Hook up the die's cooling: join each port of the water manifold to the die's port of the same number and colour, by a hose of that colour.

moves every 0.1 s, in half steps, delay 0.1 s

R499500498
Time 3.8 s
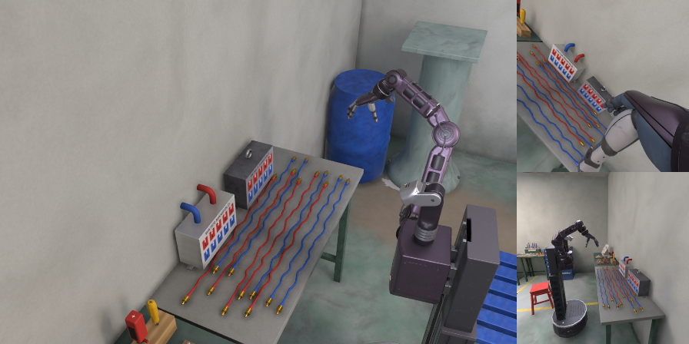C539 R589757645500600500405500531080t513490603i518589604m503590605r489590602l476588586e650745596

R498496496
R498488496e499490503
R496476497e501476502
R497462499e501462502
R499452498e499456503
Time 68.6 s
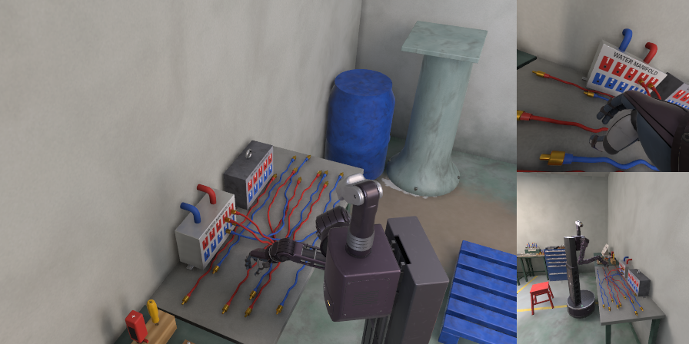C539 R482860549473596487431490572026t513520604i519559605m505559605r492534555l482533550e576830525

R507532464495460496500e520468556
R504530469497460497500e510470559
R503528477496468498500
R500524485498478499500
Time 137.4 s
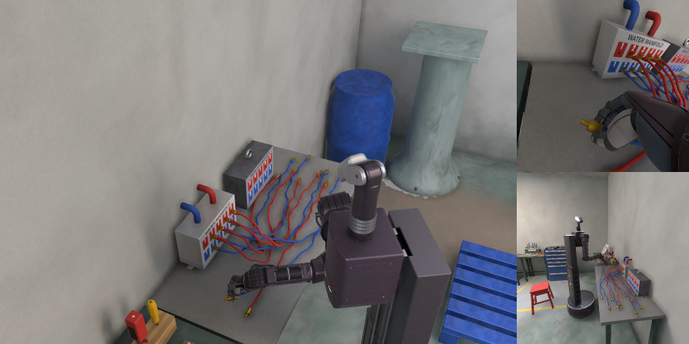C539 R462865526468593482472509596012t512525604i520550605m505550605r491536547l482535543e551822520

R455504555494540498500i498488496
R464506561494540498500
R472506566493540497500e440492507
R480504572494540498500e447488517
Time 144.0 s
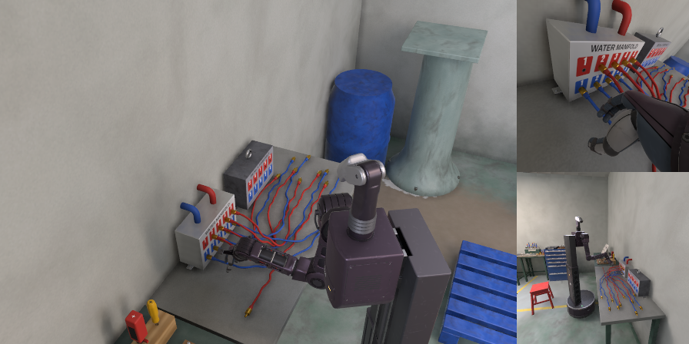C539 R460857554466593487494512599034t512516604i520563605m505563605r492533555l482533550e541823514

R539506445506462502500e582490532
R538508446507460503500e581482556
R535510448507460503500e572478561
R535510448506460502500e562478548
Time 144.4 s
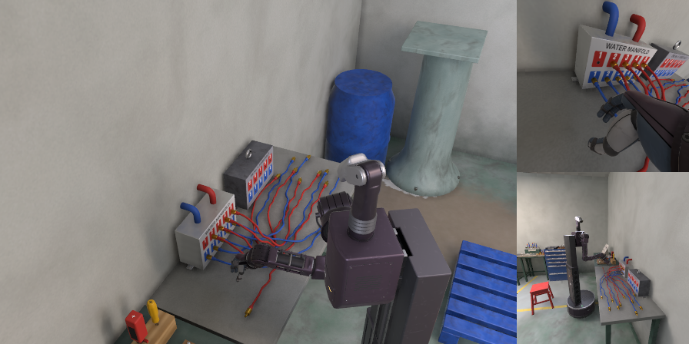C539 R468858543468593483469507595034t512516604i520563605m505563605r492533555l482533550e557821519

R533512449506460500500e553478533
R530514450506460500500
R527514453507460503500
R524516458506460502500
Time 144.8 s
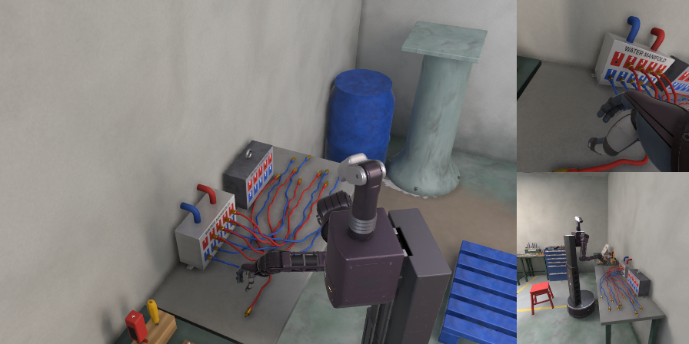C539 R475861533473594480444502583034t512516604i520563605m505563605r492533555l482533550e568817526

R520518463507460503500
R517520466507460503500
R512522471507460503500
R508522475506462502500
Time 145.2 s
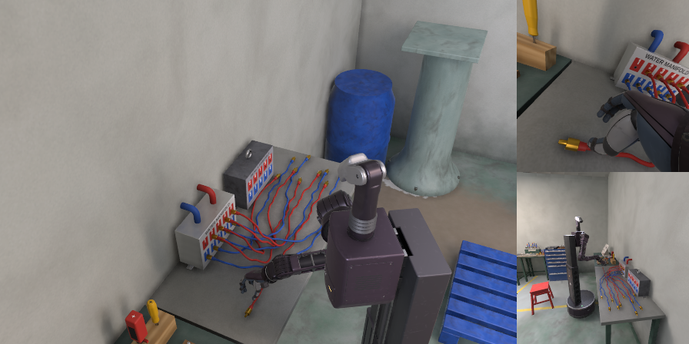C539 R479864526476594477424497565034t512516604i520563605m505563605r492533555l482533550e574813531

R505522483504470500500
R503518488504478500500
R499512491502488501500
hold
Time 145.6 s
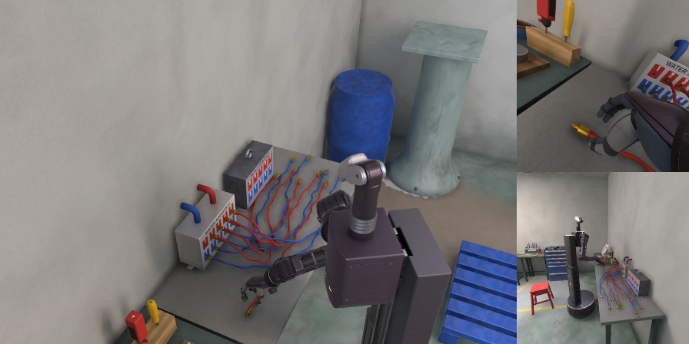C539 R481868522481595476412494547034t512516604i520563605m505563605r492533555l482533550e573811538

R499500497
hold
hold
hold
hold
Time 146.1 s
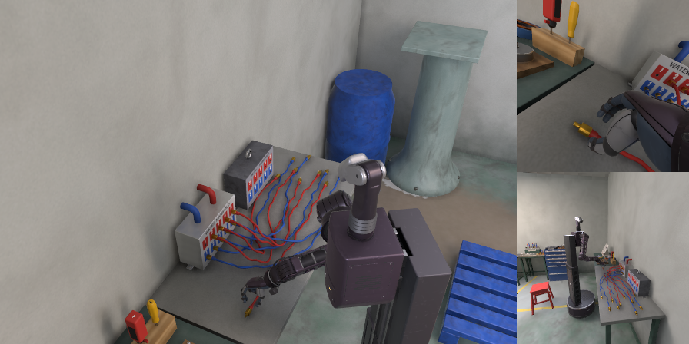C539 R481869522481595476411494545034t512516604i520563605m505563605r492533555l482533550e573810539

R497502497
R495502496
hold
R498500499
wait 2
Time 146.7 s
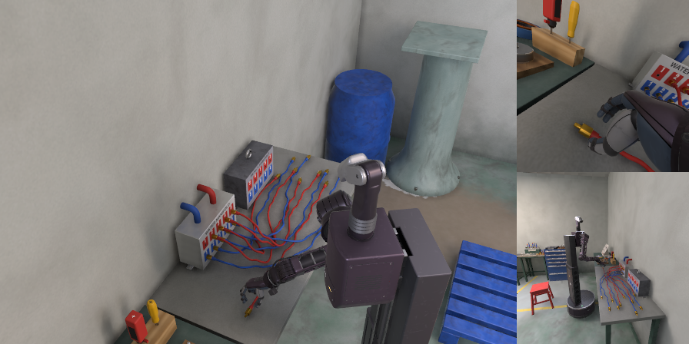C539 R480869521481595476411494546034t512516604i520563605m505563605r492533555l482533550e572811538

R497512497
R494524493
R491532490
R491532490
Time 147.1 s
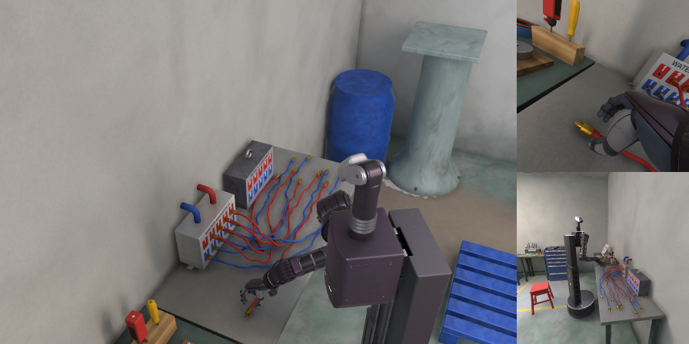C539 R480871521481595476411494546034t512516604i520563605m505563605r492533555l482533550e572811537

R492526492
R496518494
R497508497
hold
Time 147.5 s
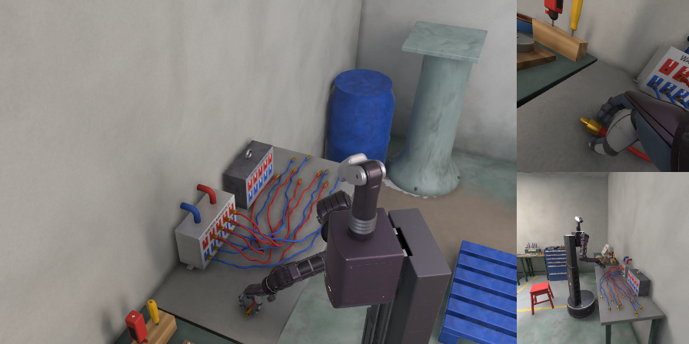C539 R479876520481595476411494545034t512516604i520563605m505563605r492533555l482533550e570814534

hold
R499502497t500504500i500496500m500495500
hold
Rt500504500i500496500m500495500
Rt500505500i500496500m500495500
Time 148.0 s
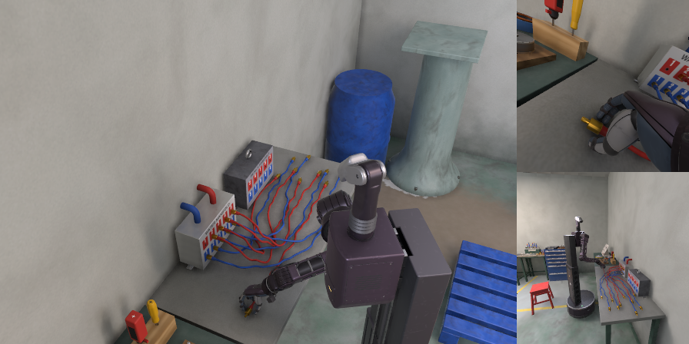C539 R479877520481595476411494546028t512518604i520559605m505558605r492533555l482533550e570814534

Ri500496500m500495500
Rt500505500i500496500m500495500
Rt500505500i500496500m500495500
Rt500505500i500496500m500495500
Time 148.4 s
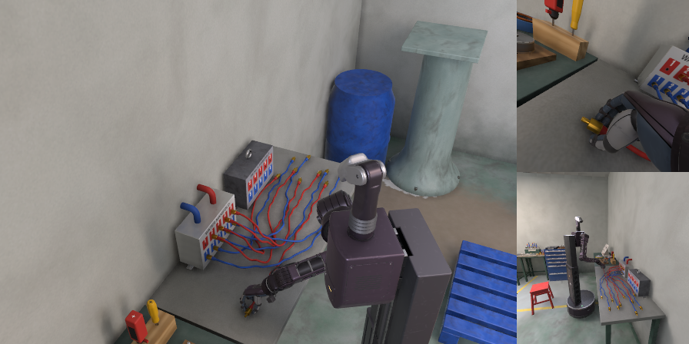C539 R478877520481595476411494545019t513522605i520554605m505554605r492533555l482533550e569814534

R502504496t500504500i499496500m500494500
R502504496t500499500i499500500m500494500
Rt500503499i499499500m500498499
Rt501511497i499495498m499495497r500500499l500500499
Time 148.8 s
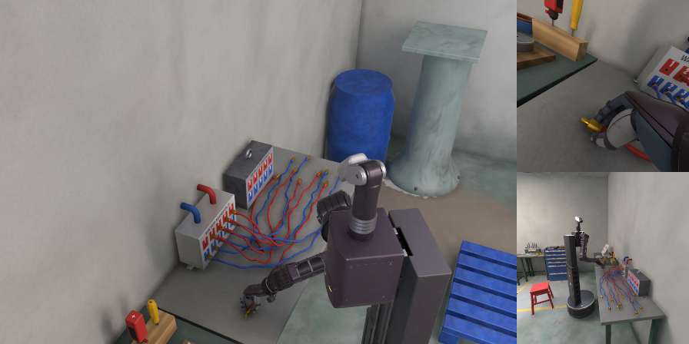C539 R478877520480595476411493545016t512524605i520553606m506551606r492533555l482533550e569814534

Rt502519494i499491497m499492495r500500498l500500498
Rt502522492i499489496m499489495r500500497
Rl501500498
R498490495r500500498l501501498
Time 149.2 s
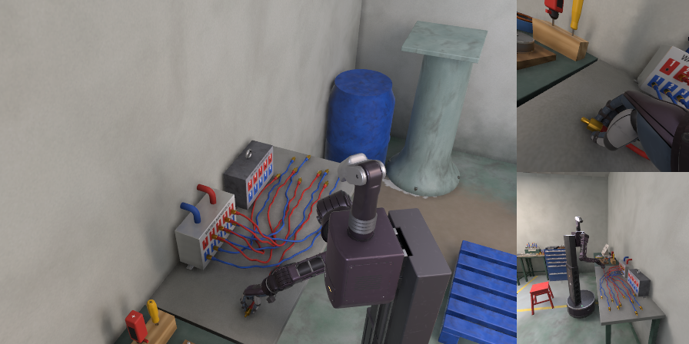C539 R478877520480595476411493546012t512526604i520552605m505550605r492533553l482533548e569814534

R493470491500504500500r500500498e500498506
R483454489500512500500t502517494i498491497m499492496r500500498l500500498
R474450489502526501500t502514496i498492498m499493497r500500498l500500498
R466454492503536499500t502516495i498491497m500492497r500500498
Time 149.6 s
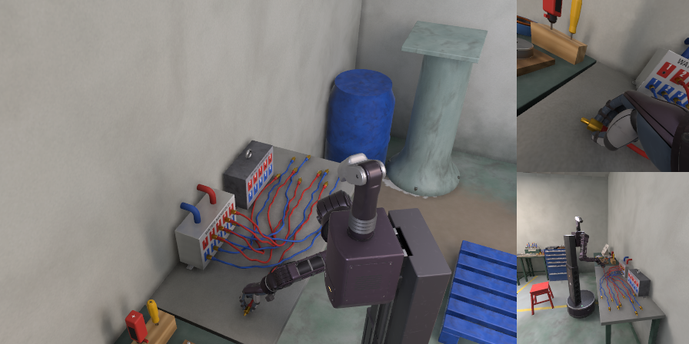C539 R477872519480595476413493548012t512526604i520552605m505550605r492533551l483533546e570814534

R462460497504540500500t503518493i498490496m500491496r500501498l500501498e472528432
R459464500504540500500t503521492i499489496m500490495e459524448
R454466507504540500500e446522464
R452468510503540499500r500501499l500501499e440520468
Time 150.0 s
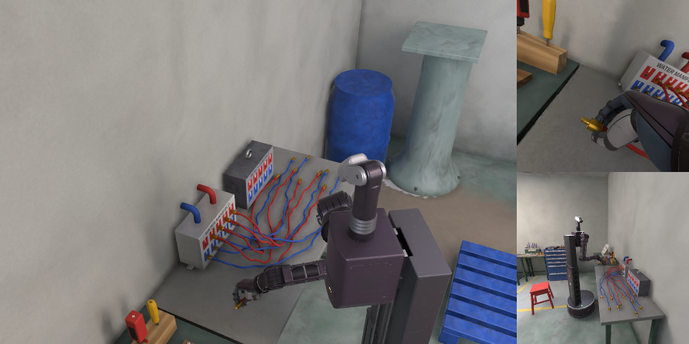C539 R470864519475596484427492568012t512526604i520552605m506550605r492534548l482534544e565819522

R453470515503540499500e436518460
R455474520504540500500e436514456
R457476525504540500500
R461478531504540500500r499501499
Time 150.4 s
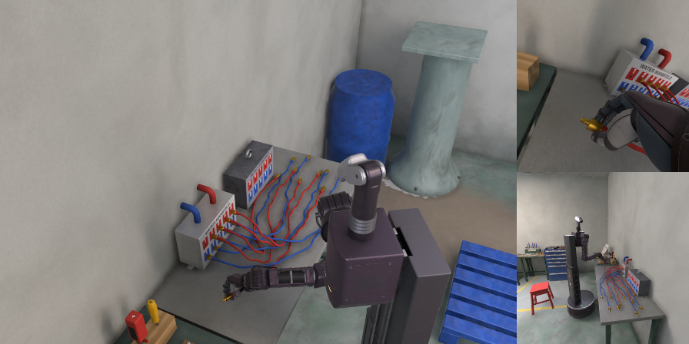C539 R460858523472596494451491587012t512526604i521551605m506550605r492535547l482535543e550823513

R464480535503540499500
R468484541505540498500
R473486547505540498500e438496472
R478486552504540500500t505520492e439492464
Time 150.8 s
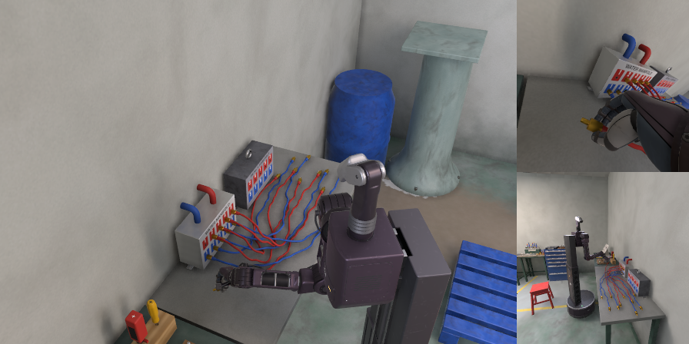C539 R454855530472596503473490596012t512526604i521551605m506551605r491536547l482535543e541823508

R485488557504540500500e444490459
R492492560504540500500e444488463
R497494564504540500500e444486474
R502494566504540500500e446484484
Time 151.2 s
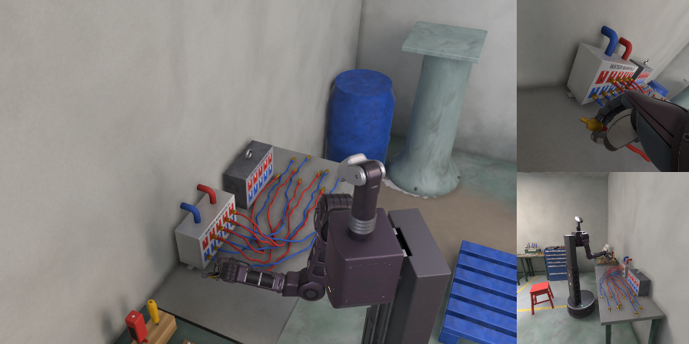C539 R450853541475596512500487599012t513526604i521551605m506550605r491536547l482535543e529821501

R506494568503540499500e445482492
R511496567503540497500e444482498
R511498566505540498500e445480503
R510498565504538500500t502517494i497490496m499492496e443476511
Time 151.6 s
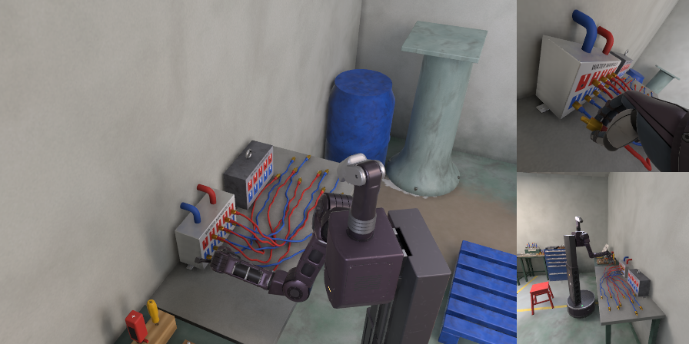C539 R451852555480596520526486595012t514526604i521552605m506550605r491536547l482535543e518818499

R506498563504536500500t502519493i497489496m499491496e444474520
R494498556503528499500t502520493e446472529
R475498544t501514496i499491497m499494497e446472531
R468496525t501516495i499490497m499493497e458474522
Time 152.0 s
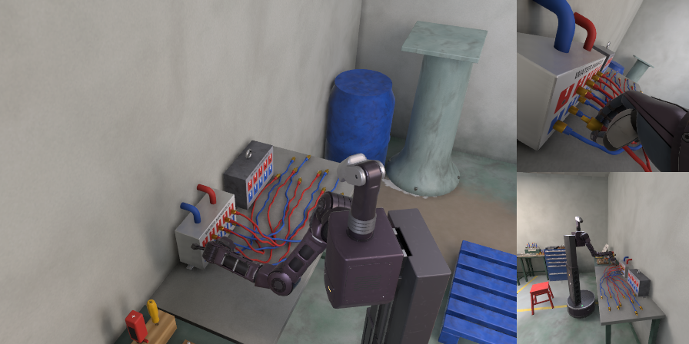C539 R452852569487595527549483585012t514526604i519552605m506550605r491536547l482535543e505812504

Rt502519494m499492497
Rt501517495m499493497
Rt501515495i498491497m500494497
R503498499
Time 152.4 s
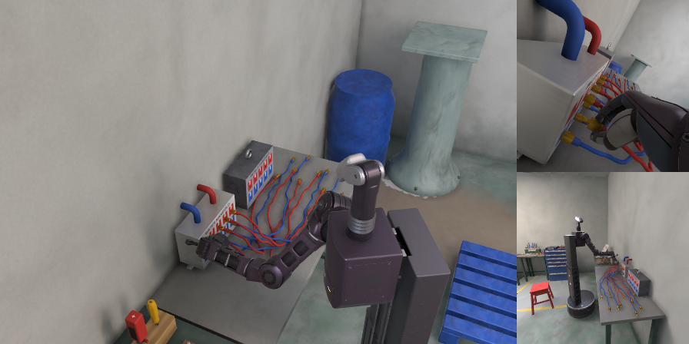C539 R448852571487595527550483585012t514526604i520552605m505550606r491536547l482535543e502810505

hold
R493500501
R484498502e481486505
R481498503e477482503
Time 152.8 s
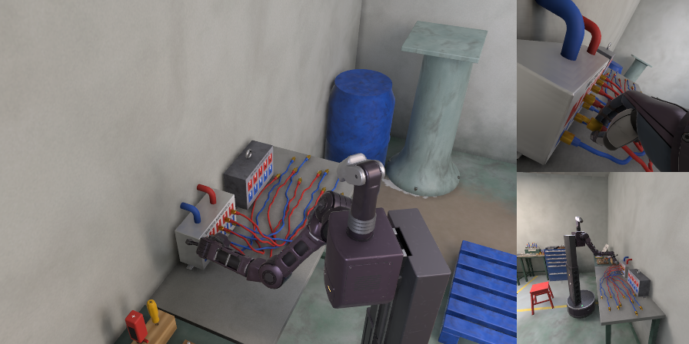C539 R448852571487595527550483585012t513526604i519552605m506550606r491536547l482535543e502810506

R486498503e480486500
R490498502e485490500
R492498503502498501500e487490499
R491498505500492500500t500514495e493494497
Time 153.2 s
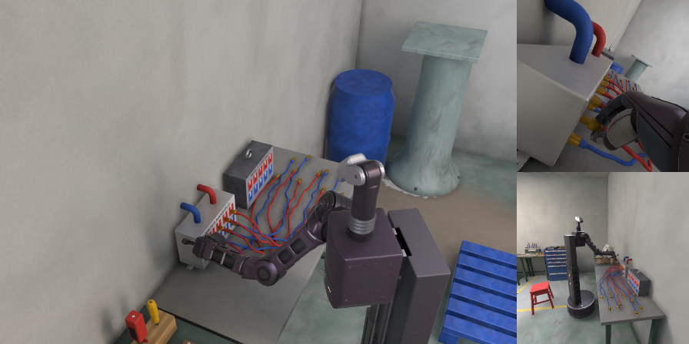C539 R444852572487595527550483585012t513526604i519552605m506550606r491536547l482535543e498807506

R493498506500488500500e500498496
R496496505500488500500t501515495i499491497m499493497
Rt502517494i499490497m499492496
Rt503519493i499489496m499491495
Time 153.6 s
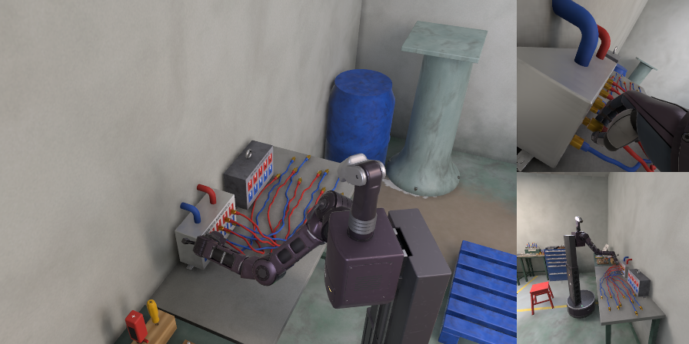C539 R443852574485595526544483588012t512526604i519552605m505550606r491536547l482535543e497806505

Rt503520493m500490495
hold
R494498498500502500500t504530487i498484494m499486493r500500501
R486498498499504497500t507543472i496476488m498479487l500500501
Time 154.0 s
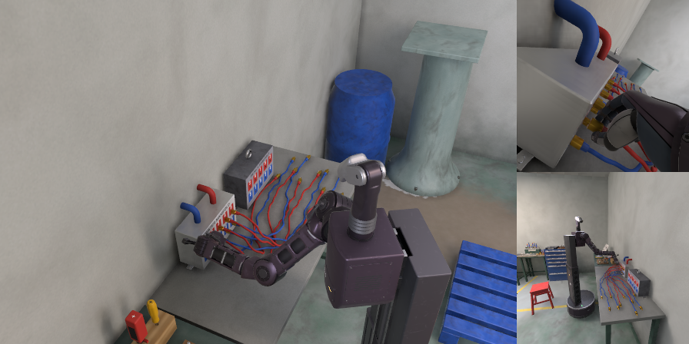C539 R443852574485595526544483588012t512526604i520552605m506550605r491536547l482535543e497807505

R479498498500506496500t509546466i496473485m499476484
R475498498499502497500t510546466i495472485m499475483
R475500498r500501499l500500499
R473500497i496471484
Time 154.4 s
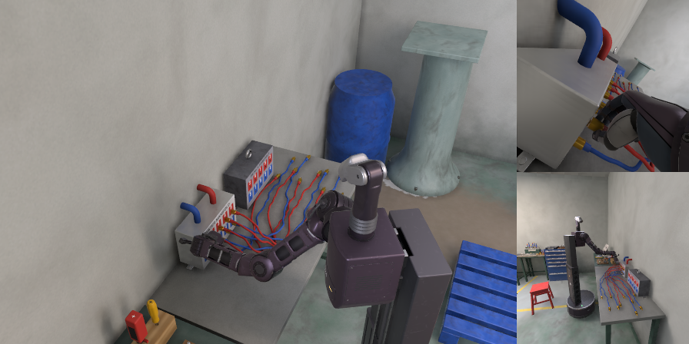C539 R442852574488596526546482587010t512528604i519552605m505550605r491536548l481535544e494804507

R466500499i496472485
R461502499
R460500498
hold
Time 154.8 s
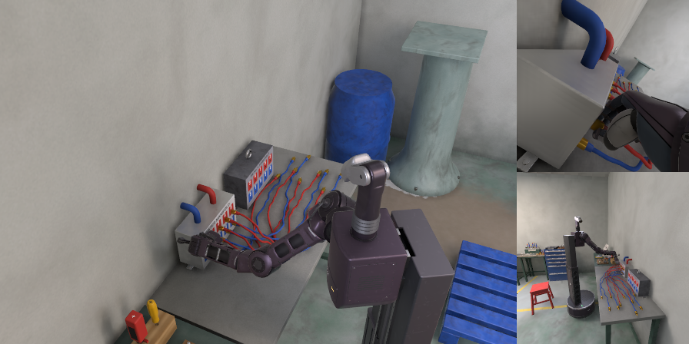C539 R440852574489596526547482587010t511530603i519554605m505551606r491536547l481535542e492801510

hold
hold
R486500498t506530484i498481493m500482491
R501500498t501505498i500496499m500496499
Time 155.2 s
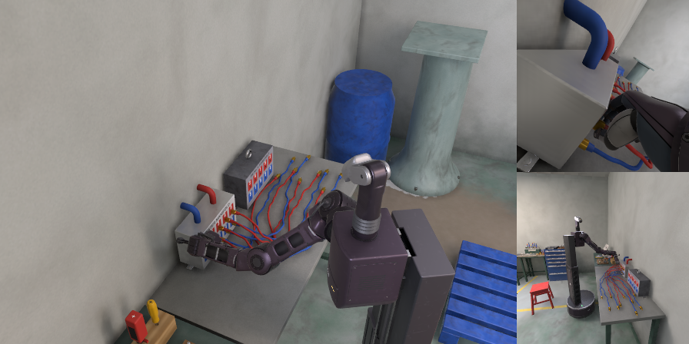C539 R440852574489596526547482586010t511531603i519555606m505553606r491536547l481535542e491801511

R503500499t500498500i500501500m499501500
R501496498t499497500i499503500m498503500
R512478492t500491500i499507499m500507499r500499501l500500501
R525458487501496498500t501487501i500510499m501510499
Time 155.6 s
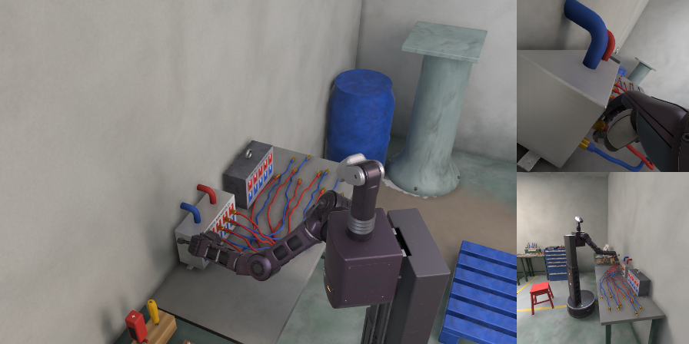C539 R440852574488596525546483587017t511527603i519558606m504556606r491536547l481535543e494804508

R537454485501484494500t501490501i501506500m501507499r500498505l501498504e541532474
R541464489500470489500i501500500m501502500r500499503l501498505e559544488
R546474493501462487500i501497500m500499500r500499506e572548500
R552476496502462486500e576546506
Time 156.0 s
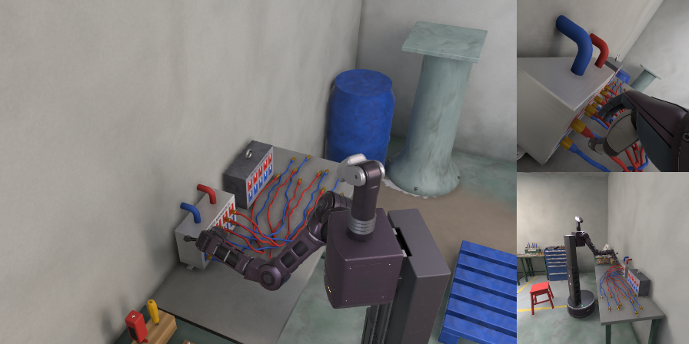C539 R447844572489596524533481592035t512516604i520564605m505564605r491534551l482533547e501809503

R554478495502462486500r500500504l501500501e579542514
R558482496500462485500l501500501e579536514
R561484495499460487500r500500501l500500501e578530511
R562486496499462487500l500500501
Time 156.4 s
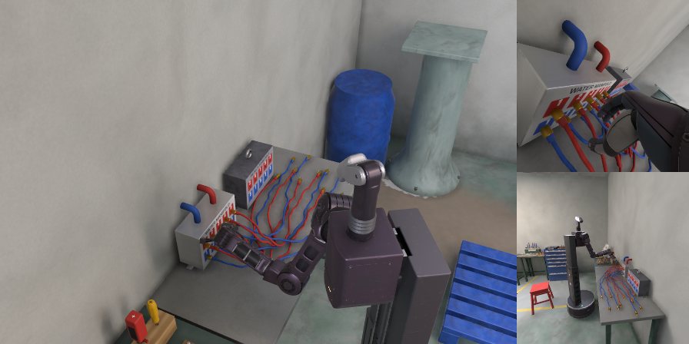C539 R458840571492597522506479597034t512516604i520563605m505563605r491534555l482533549e516817505

R566490498501462487500l500500501
R568492498502462486500
R568494498502462486500
R567496500500462485500e581510515
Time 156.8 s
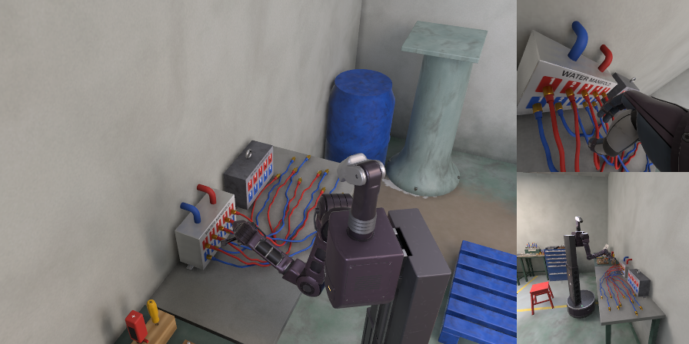C539 R471838571496598521478479595034t512516604i520563605m505563605r491534556l482533550e532822506

R567500500499462487500
R563502500499462487500
R560506502502462486500e598490546
R558508503502462486500e600482551
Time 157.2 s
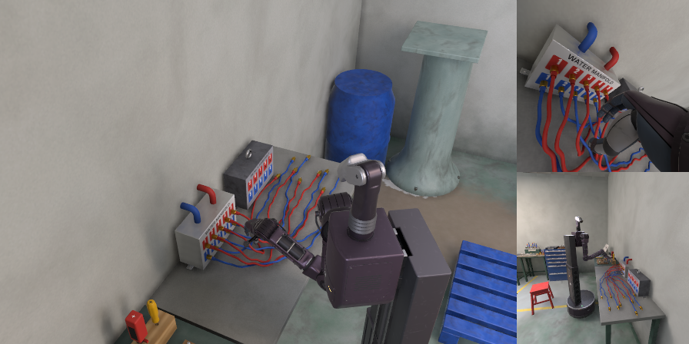C539 R484838571499598520453482586034t512516604i520563605m505563605r491534556l482533550e548823510

R556510502500462485500e597476552
R551510502499462487500e594466555
R545512502499462487500e593456568
R539516501499462487500e586446573
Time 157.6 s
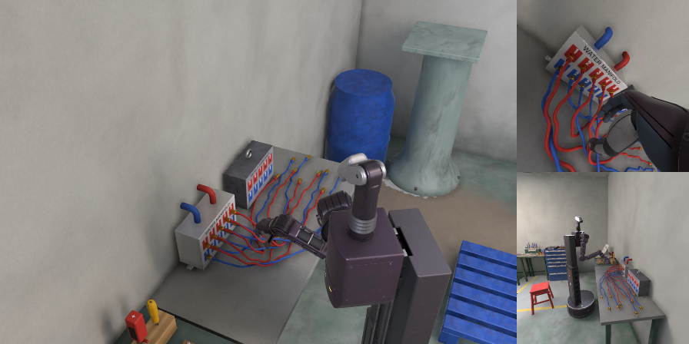C539 R494840572503598521431487571034t512516604i520563605m505563605r491534556l482533550e567819520

R534520501500460485500e570448566
R527522503499462487500e554452553
R517522501500470489500
R510518502500480494500
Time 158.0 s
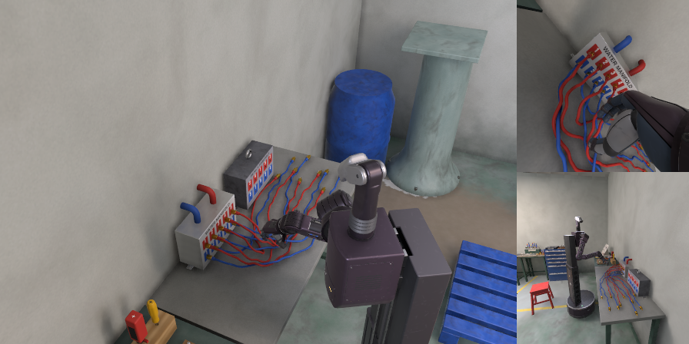C539 R501844573507597522414495551034t512516604i520563605m505563605r491534556l482533550e582809532

R504512500500490496500
hold
hold
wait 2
B498497500
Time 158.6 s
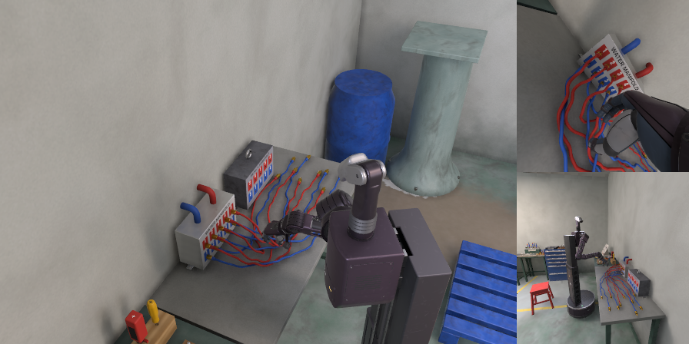C539 R502846573508597523411497545034t512516604i520563605m505563605r491534556l482533550e584806536

B495491500
R498500499 B490484500
B486478500
B482472500
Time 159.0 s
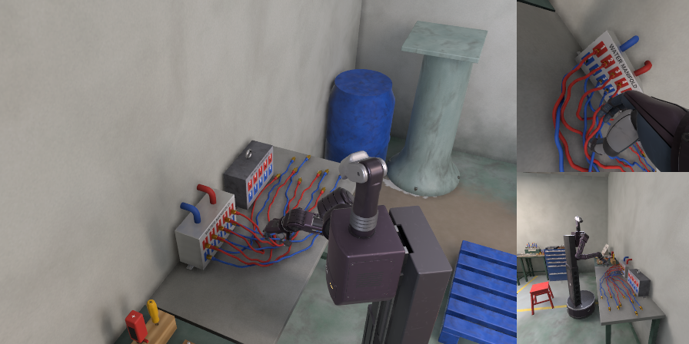C539 R504846577508597523411497545034t512516604i520563605m505563605r491534556l482533550e586806539

B479465500
B476459500
B472454500
B470451500
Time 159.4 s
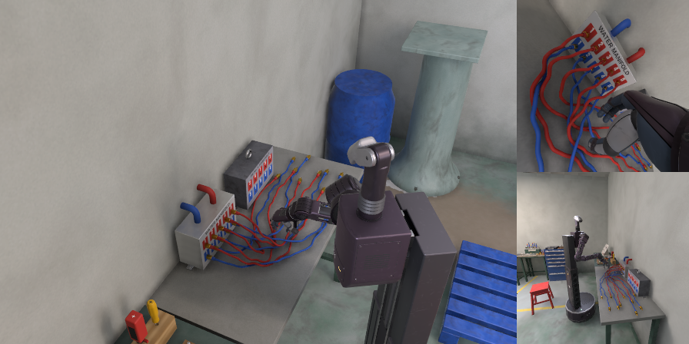C539 R512846593508597523411497545034t512516604i520563605m505563605r491534556l482533550e593806553

B467447500
B465443500
B463440500
B462438500
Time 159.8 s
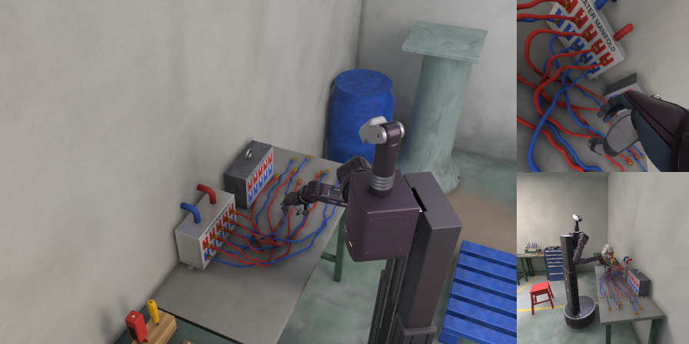C539 R523846617508597523411497545034t512516604i520563605m505563605r491534556l482533550e604806576

B460436500
B460435500
B460434500
B461435500
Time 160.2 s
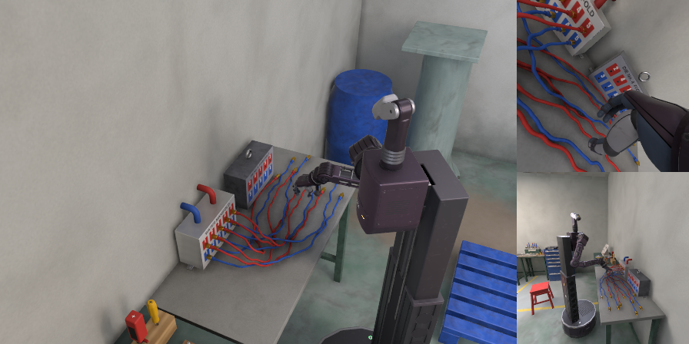C539 R537846645508597523411497545034t512516604i520563605m505563605r491534556l482533550e617806603

B461437500
B463440500
B464442500
B466445500
